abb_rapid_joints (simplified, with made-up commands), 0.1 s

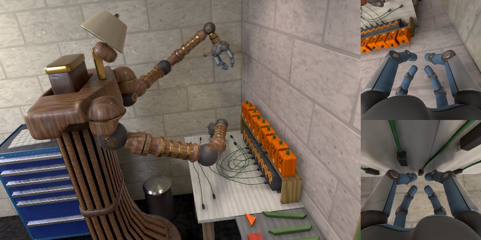R joints -1 65 -87 72 87 -39 -73, 632 411 41, -3 76 -65, -70 45 56, 35, tips 0 -27 179, 27 0 179, 0 27 179, -27 0 179. L joints 63 93 -54 80 85 -100 -43, 772 535 498, 42 -11 -90, -45 84 -31, 34, tips 0 27 179, 27 0 178, 0 -27 179, -27 0 179. Torso joints 310. Base. Camera 364 -1204 986, 2 90 -44, 99 -7 -10
T_ROB_R: MoveAbsJ [-1.2,64.8,-87.0,72.3,87.3,-38.8,-72.6], v10, fine, tool0;
T_ROB_R: g_MoveTo 34.9;
T_ROB_R: Set_thumb [0.0,-27.3,178.5];
T_ROB_R: Set_index [27.4,0.2,179.0];
T_ROB_R: Set_middle [0.4,27.2,178.8];
T_ROB_R: Set_ring [-27.2,-0.4,178.6];
T_ROB_L: MoveAbsJ [62.7,93.1,-53.9,80.0,85.2,-100.3,-42.5], v10, fine, tool0;
T_ROB_L: g_MoveTo 34.5;
T_ROB_L: Set_thumb [0.0,27.1,178.8];
T_ROB_L: Set_index [26.9,-0.2,178.5];
T_ROB_L: Set_middle [0.5,-27.0,179.1];
T_ROB_L: Set_ring [-27.3,0.3,178.5];
Set_torso [310.4];
Set_base [0.0,0.0,0.0];

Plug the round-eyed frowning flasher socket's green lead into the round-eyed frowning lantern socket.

T_ROB_R: MoveAbsJ [-1.6,63.7,-86.8,71.2,87.0,-38.3,-73.6], v100, fine, tool0;
T_ROB_R: g_MoveTo 34.3;
T_ROB_R: Set_thumb [0.0,-26.4,178.5];
T_ROB_R: Set_index [25.9,0.2,179.0];
T_ROB_R: Set_middle [0.4,25.9,178.8];
T_ROB_R: Set_ring [-26.2,-0.4,178.6];
T_ROB_L: g_MoveTo 34.4;
T_ROB_L: Set_thumb [0.0,26.2,178.1];
T_ROB_L: Set_index [27.2,-0.1,178.6];
T_ROB_L: Set_middle [0.2,-26.7,178.8];
T_ROB_L: Set_ring [-27.0,0.2,178.5];
Set_base [0.1,-0.1,0.0];
